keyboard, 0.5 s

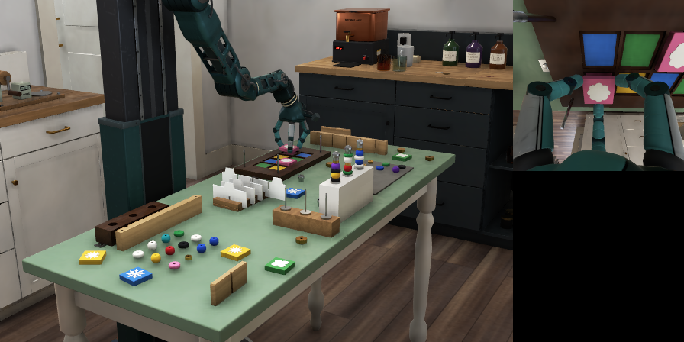R 106 602 2185, -6 100 5, -89 -3 -45, 55, tips 0 -35 152, 32 18 152, -30 18 152. Base. Camera 644, -1 30 95, 100 2 0

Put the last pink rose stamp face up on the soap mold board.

> a1 f8 x15 index 1 0 0 middle -1 0 -1
